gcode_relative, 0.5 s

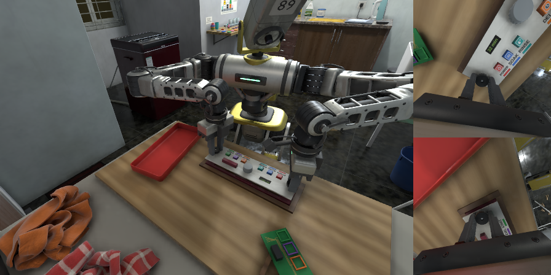R 347 -33 66, 0 0 -100, -91 41 0, 27. L 393 221 67, 0 0 -100, -99 -16 0, 27. Base. Camera 828 184 508, -71 -37 -60, -44 90 -3

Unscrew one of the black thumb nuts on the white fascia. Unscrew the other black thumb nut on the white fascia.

T1 G91 G1 X0.2 Y0.1 Z0.3 A0.0 B0.0 C-29.1 S37.8
T2 G91 G1 X0.2 Y-0.1 Z0.0 A0.0 B-0.1 C-29.4 S38.1
